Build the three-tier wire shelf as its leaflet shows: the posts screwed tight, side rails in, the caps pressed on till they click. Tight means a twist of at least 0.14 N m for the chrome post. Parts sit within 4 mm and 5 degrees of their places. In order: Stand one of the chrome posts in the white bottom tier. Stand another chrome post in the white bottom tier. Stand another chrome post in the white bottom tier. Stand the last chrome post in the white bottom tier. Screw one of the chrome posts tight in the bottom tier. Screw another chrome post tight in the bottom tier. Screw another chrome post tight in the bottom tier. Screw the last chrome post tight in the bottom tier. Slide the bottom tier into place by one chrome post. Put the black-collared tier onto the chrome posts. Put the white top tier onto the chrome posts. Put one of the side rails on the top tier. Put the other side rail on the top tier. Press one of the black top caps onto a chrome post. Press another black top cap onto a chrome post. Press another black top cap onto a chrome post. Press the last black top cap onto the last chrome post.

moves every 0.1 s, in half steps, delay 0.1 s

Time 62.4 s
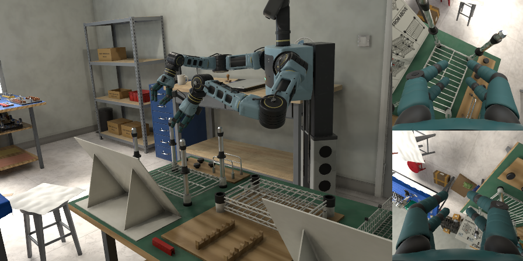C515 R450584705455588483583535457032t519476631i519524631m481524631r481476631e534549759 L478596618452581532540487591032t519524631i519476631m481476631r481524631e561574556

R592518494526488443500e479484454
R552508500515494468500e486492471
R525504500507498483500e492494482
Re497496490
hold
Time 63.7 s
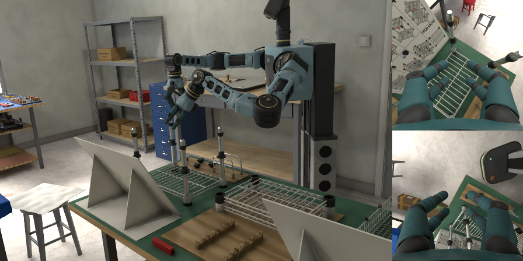C515 R473590702500600500595500468032t519476631i519524631m481524631r481476631e531545752 L471591614440578514521499598032t519524631i519476631m481476631r481524631e558574558

hold
R504498501 L503496501
R504486501e499490496 L503486501e496486501
R503470501e499474496 L503468501e496470501
R503448501e499456496 L503448501e494454502
R503436501e498446494 L503436501e493448504
R503438501e499444496 L503438501e495446504
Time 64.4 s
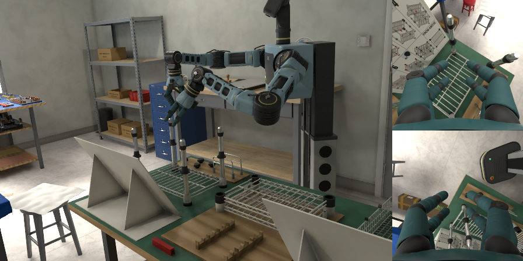C515 R473588702500600500595500468032t519476631i519524631m481524631r481476631e531542752 L471589614439578514521499598032t519524631i519476631m481476631r481524631e558570558

R503442501e499446496 L503442501e497446503
R502444499e499446496 L502444499e499446503
R502444499e499444496 L502444499e499444503
R503450501e499446498 L502450499e501444502
R503464501e499458498 L503464501e501456502
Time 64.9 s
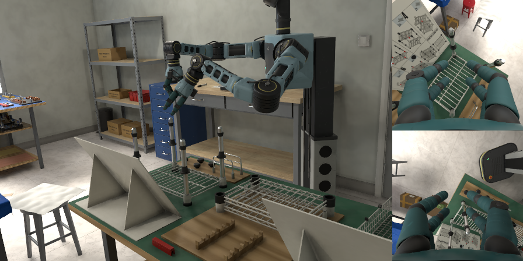C515 R473575702500600500595500468032t519476631i519524631m481524631r481476631e530531752 L471576614440579514521499598032t519524631i519476631m481476631r481524631e558559558

hold
hold
hold
hold
B500500501
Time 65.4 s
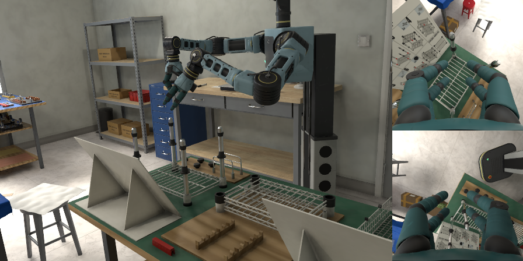C515 R473571702500600500595500468032t519476631i519524631m481524631r481476631e531526752 L471572614440579514521499598032t519524631i519476631m481476631r481524631e558553558

B502498507
B506494517
B511489529
B515485541
B519482552
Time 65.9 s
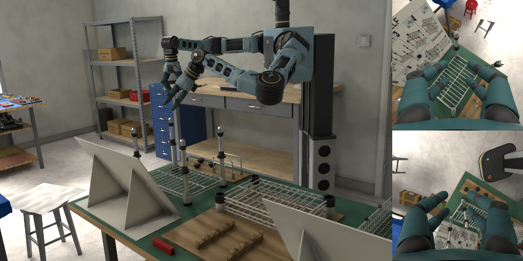C515 R470570698500600500596500472032t519476631i519524631m481524631r481476631e525526750 L472571609439578511517499599032t519524631i519476631m481476631r481524631e561553558

B522479561
B525477568
R504498501 B527475574
B529473579
B530472582
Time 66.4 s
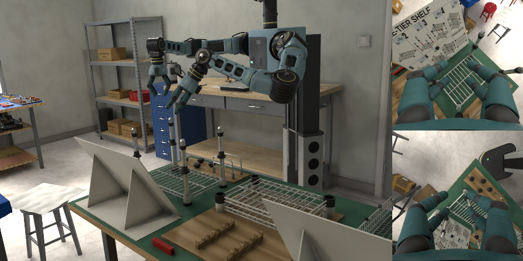C515 R454570676500600500600500494032t519476631i519524631m481524631r481476631e496526739 L476571591438578497495499600032t519524631i519476631m481476631r481524631e574553560

B531472583
B530473581
B529474578
B527475573
B524477567
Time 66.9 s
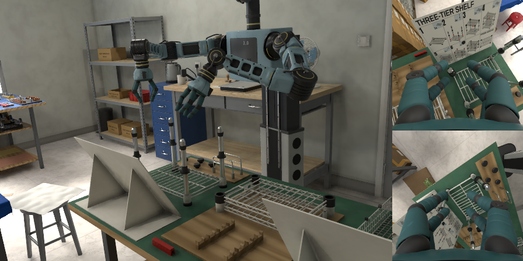C515 R441571644500600500597500523032t519476631i519524631m481524631r481476631e464526716 L487571568442579479466500594032t519524631i519476631m481476631r481524631e591553567

B521480558
B518483549
B514487538
B509491527
B505495515
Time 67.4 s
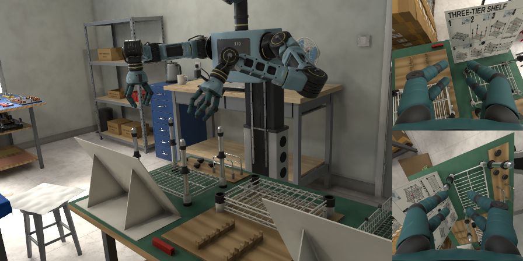C515 R439571620500600500591500542032t519476631i519524631m481524631r481476631e447526696 L499571555447579468448499585032t519524631i519476631m481476631r481524631e601553574

hold
hold
hold
hold
hold
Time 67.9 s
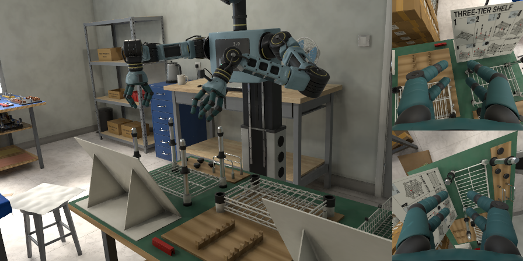C515 R439570617500600500590500544032t519476631i519524631m481524631r481476631e445526693 L501571553448578467446499584032t519524631i519476631m481476631r481524631e602553575

R498504501500488500500 L489510512512498490500
R498512501498474501500 L476518529526496477500
R493530498498446501500 L454520561549494449500
R486550496498422501500 L436514588562490426500e297464502
R480566496500402500500 L430506591561468420500e292428507
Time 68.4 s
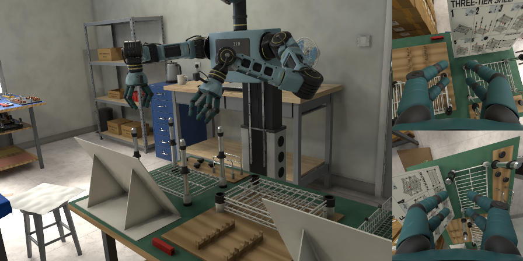C515 R439571616500600500586500551032t519476631i519524631m481524631r481476631e445527693 L499573555453584473445496583032t519524631i519476631m481476631r481524631e593554574

R477572499500398500500 L437506572547436430500e325410516
R484562503500414500500 L446526536528402455500e378438524
R493546504500436500500 L456550508514382477500e419476530
R499526504499462503500 L467560494504394492500
L476552491500418500500
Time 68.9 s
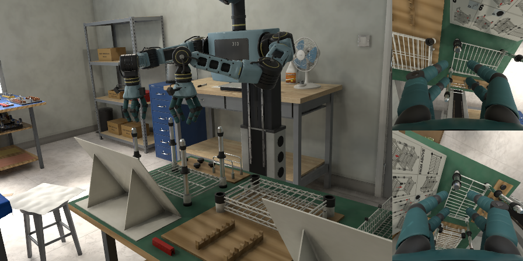C515 R435585616501600500538500593032t519476631i519524631m481524631r481476631e446531692 L486579569500600500413500549032t519524631i519476631m481476631r481524631e561543577

L485534492499450503500
R501500502500500500500
hold
L503502501
R503498501500500500500
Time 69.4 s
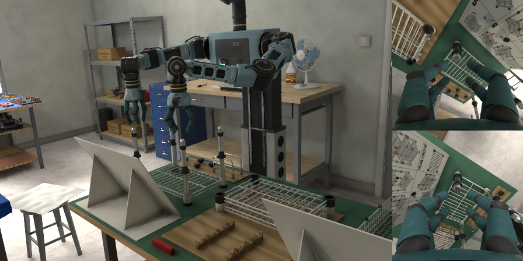C515 R435587616500600500530500595032t519476631i519524631m481524631r481476631e446532692 L482586567500600500401500514032t519524631i519476631m481476631r481524631e557545580

hold
hold
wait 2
R504498501
hold
L504500501
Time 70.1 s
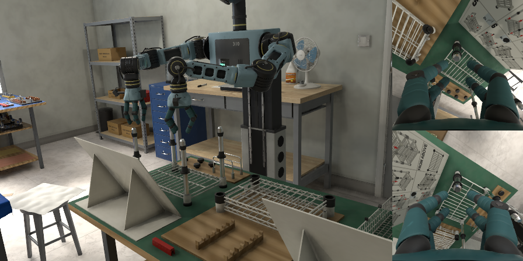C515 R435586615500600500530500595032t519476631i519524631m481524631r481476631e446532692 L482586567500600500401500513032t519524631i519476631m481476631r481524631e557545580

hold
hold
hold
R501506504 L503506501
R501514504 L503514503
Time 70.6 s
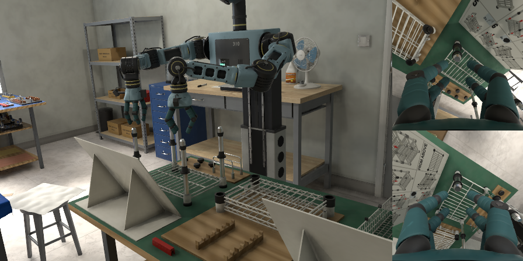C515 R435586615500600500530500595032t519476631i519524631m481524631r481476631e446532692 L483587567500600500401500513032t519524631i519476631m481476631r481524631e558545580

R501532504 L505532503
R503548501 L505548503
R503560501 L504560501
R503560501 L504562501
R503550501 L503550501
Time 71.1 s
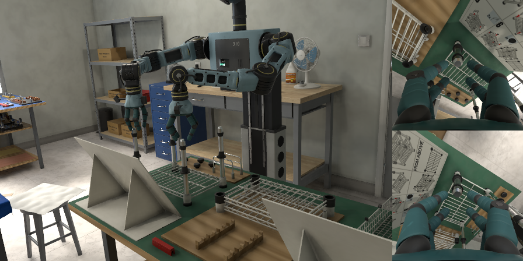C515 R435594615500600500530500595032t519476631i519524631m481524631r481476631e446535691 L483594567500600500401500514032t519524631i519476631m481476631r481524631e558548580

R503536501 L503536503
R503520503 L503520501
hold
L503502501
hold
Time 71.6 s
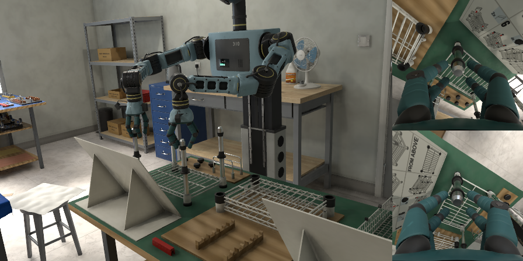C515 R435600615500600500530500595032t519476631i519524631m481524631r481476631e447538691 L483601567500600500401500513032t519524631i519476631m481476631r481524631e559551581

hold
R502498499500504500500t500510500i500494500m500494500r500506500 L503498501500504500500t500490500i500510500m500505500r500494500
R500498500500516500500 L504498501500514500500
R498498492500556500500t500505500 L512498498500556500500t500495500i500505500m500505500
R493500490500602500500t500499500i500494500m500494500r500506500e510498478 L520500496500602500500t499501500i500499500m500505500r500494500e512486486
R488500487500638500500t500503499i500497499m500498499r500502499 L522500491500638500500m500505500e517480482
R485498486501654502500t500513495i500485494m500486494r500514494 L523500486500654500500t500493497i500509497m500507497r500492497
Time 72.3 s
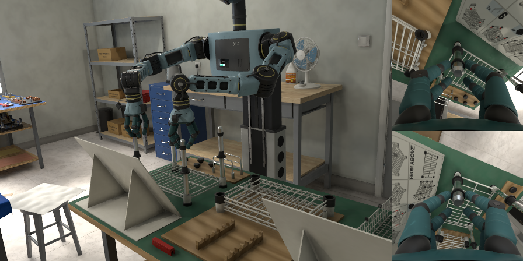C515 R434600614500600500552500586022t518481632i519520632m481518631r481482631e448538690 L484601567500600500407500536023t519519632i519480631m481481631r481518631e560551581

R482498489500660500500t500521491i500473487m500475487r500525487 L519498481500660500500t500483493i500524490m500520491r500480490
R479498494500662500500t500524489i500467483m500471484r500529484 L514498479500662500500t500475489i500535482m500529483r500470482
R477498501500662500500t500521490i500469483m500481489r500519489 L509498476500662500500t500475489i500534481m500526485
R478498505501662502500t500521491i500470484m500484491r500516491e507502489 L503498476500662500500t500476489i500533482m500519488r500481488
R480498510501664502500t500519492i500471486m500486493r500514493e503502497 L498498475500662500500t500478490i500532483m500518490r500483490
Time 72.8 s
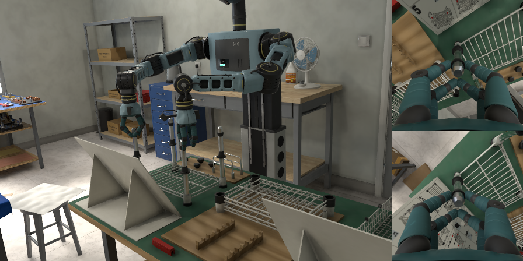C515 R430601612501600500600499496018t518484630i519519631m481505626r481495626e450539687 L487601563500600500487500599018t519517630i519483631m481494626r481504626e563547578

R482498516501664502500i500472486m500487493r500513493e498502501 L493498477500662500500i500531483m500517490r500484490
R485498519500664500500t500518493i500473487e495502510 L488498481500662500500t499479491i500530484m500516491r500484491
R489498525500662500500m500488494r500512494 L483498485500664500500i500530485m500515491r500485491
R494498527500662500500t500517493i500474488m500489494r500511494 L480498490500664500500t500480491i500529485
R498498528500662500500i500475488 L479498494500664500500
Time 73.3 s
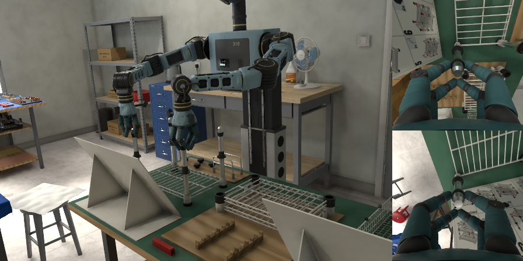C515 R426601615500600500540500408018t518484631i519519631m481506626r481495627e449540689 L485601559500600500583500556019t519517630i519483631m481494627r481505626e559543578

R505498528500664500500t500516494i500476489m500490495r500510495 L477498499500662500500t500480492i500529486m500514492r500486492e466482517
R510498526502664499500 L478498505500662500500e468482517
R514498525502664499500 L480498510500662500500e471484515
R517498522502662499500 L482498516501664502500t499481492e475488512
R522500516500662500500t500515494i500477490m500491496r500509496 L486500521500664500500
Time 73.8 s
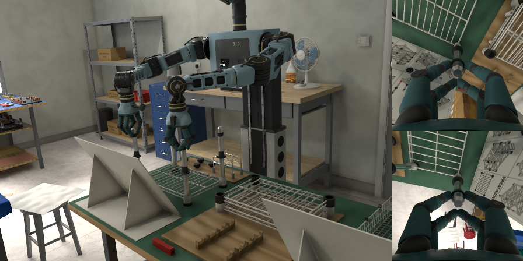C515 R427601619500600500436500423018t518483631i519519631m481506627r481495627e447542694 L480601558500600500587500450019t519517631i519482631m481494627r481505626e554540580

R525500511500664500500m500492496r500508496 L491500524500664500500t500482493i501528486m500513493r500487493
R525500507500664500500i500478490e504514505 L496500527498664501500
R526500502500664500500e504510499 L500500527500664500500t500483493i501527487m500512494r500488494
R524500497502662499500 L507500527500662500500i501527487
R523500493500664500500 L512500525500662500500i501526487m500511494r500489494
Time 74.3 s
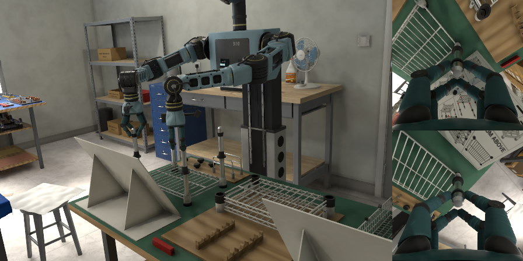C515 R432601621500600500403500523018t518483631i519518631m481506627r481494627e447545697 L478601562500600500494500400019t519517631i519482631m481494627r481505627e552539581

R519500488500664500500 L518500524500662500500t500484494i501526488
R516500484500656500500 L521500519500656500500e519492486
R512500490502614499500 L517500514500614500500e512492490
R507500496502566499500 L513500508500566500500
hold
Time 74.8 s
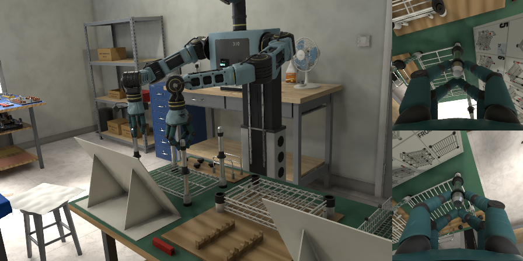C515 R435601618500600500472500596018t518483631i519518631m481506627r481494627e449549694 L480601566500600499410500456019t519517631i519482631m481494627r481505627e556539578

hold
hold
R504500505500500500500
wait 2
R503498503
Ri499478490m500491495r500509495
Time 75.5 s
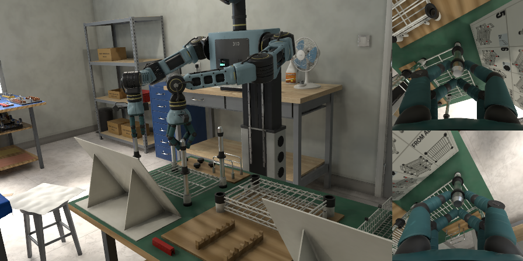C515 R435601617500600500484500599018t518483631i519518631m481506627r481494627e450549693 L481601567500600499406500467019t519517631i519482631m481494627r481505627e557538578

hold
hold
R503498503500500500500
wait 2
Rm500492495r500508495 Lm500510494r500490494
Rt500511496i500484494m500494497r500505497 Lt500489496i500519492m500506496r500494496
R504498505500496500500t500503499i500495498m500499499r500501499 L503500501501496502500t500497499i500506498m500501499r500499499
R502500508500480500500t500499500i500501500m500503500r500497500 L500500500501482502500t500501500i500499500m500497500r500503500
R500500515500438500500t500497500i500504500m500505501r500495501 L495500497501438502500t500503500i500496500m500495501r500505501
R496500520500392500500t500496500i500504500m500505501r500495501 L489498491500394500500t500504500i500496500m500495501r500505501
R490498522500360500500 L486498488500360500500
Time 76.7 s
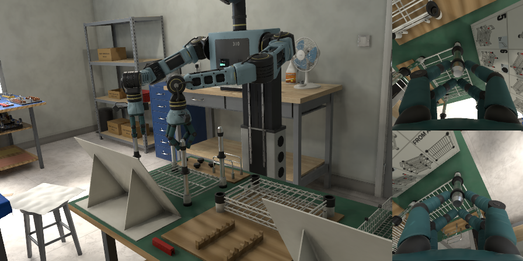C515 R435601618500600500474500597023t518480631i519520631m481508627r481492627e449549694 L480601566500600500409500458023t519519631i519480631m481491627r481507627e557539578

R485498519500344500500i500500499m500502500r500498500e489482512 L486498483500344500500t500501500i500499500m500495501r500506501
R480498517500340500500t500501500i500499500m500505501r500494501e490478507 L490498480500340500500m500493502r500508502
R478498511500338500500t500501500i500499500m500507502r500492502e492478501 L497500478500338500500m500492503r500509503
R477498505500338500500m500508503r500492503e495478497 L503498476500338500500m500493503r500508503
R477498501500338500500r500494503 L509498476498338501500m500495502
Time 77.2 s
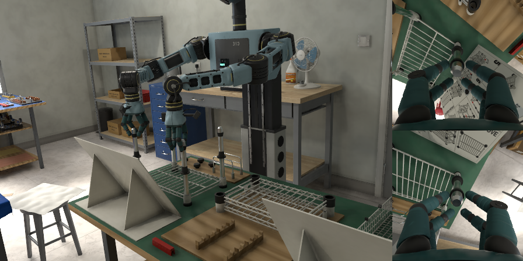C515 R432601621500600500404500529026t518478631i519521631m481514628r481485628e447546697 L478601563500600500488500401028t519522631i519478631m481483629r481516629e552540581

R477498495498338501500m500504502r500496502 L514498479498336501500e502500499
R480498490500336500500m500503501 L519498481498336501500e509500495
R483498485500336500500 L523498486500336500500e512502492
R488496481500336500500r500499500 L526498490501338502500e517508488
R493496479498338501500 L528498495501338502500e521510487
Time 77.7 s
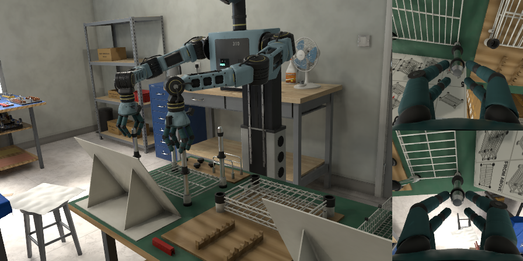C515 R427601620500600500431500427026t518479631i519521631m481521631r481479631e447542694 L480601558500600500584500445028t519522631i519478631m481479631r481521631e554540580

R499498477498338501500 L528498502500338500500
R505498475498338501500 L528498508500338500500
R510498478500336500500 L527498512500338500500
R514498479500336500500 L524498516500338500500
R517498482500338500500 L519500521500336500500e518516496
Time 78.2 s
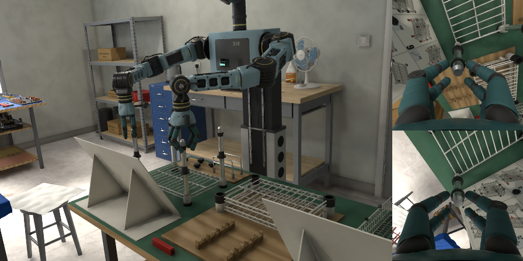C515 R426601615501600500535500406026t518479631i519521631m481521631r481479631e449540689 L485601558500600500586500550028t519522631i519478631m481479631r481521631e559543578

R521498487498338501500e507490483 L514500525500336500500e512514498
R525498492498338501500e503492489 L508498527500336500500
R527498498498338501500e499492498 L503498529500338500500
R528498504498338501500e496496501 L498498528500338500500
R526498509500338500500e495496506 L491498526500338500500
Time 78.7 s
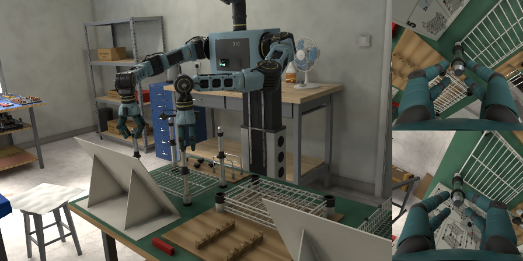C515 R430601612500600500599500489026t518479631i519521631m481521631r481479631e450539686 L487601562500600500493500600028t519522631i519478631m481479631r481521631e563546577

R525498513500336500500e493496511 L488498523500336500500
R521498519500336500500e490496516 L483498518500336500500
R517498522500348500500e489496518 L481498514498348501500
R512498517500392500500 L487500511498392501500
R507498510500440500500 L494500506498440501500
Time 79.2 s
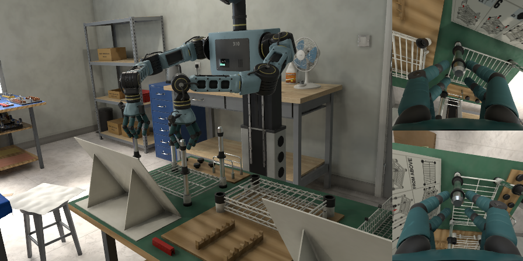C515 R434601614500600500554500584026t518479631i519521631m481521631r481479631e448538690 L484601566500600500408500539028t519522631i519478631m481479631r481521631e560549580

L499500504
hold
hold
Rt500501500m500499500r500501500 Lt500499500i500501500m500501500r500499500
R503500501500504500500t500505500i500496500m500496500r500505500 L503498501500504500500t500495500i500505500m500505500r500495500
